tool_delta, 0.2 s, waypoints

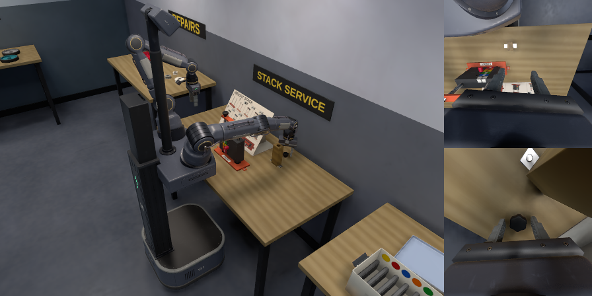R 402 1154 1557, 0 100 0, -98 0 20, 54. L -171 837 1653, 0 100 0, -44 0 90, 56. Base. Camera 1897, 0 58 81, 100 0 0

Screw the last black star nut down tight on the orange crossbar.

R500500503500500500500 L500500500
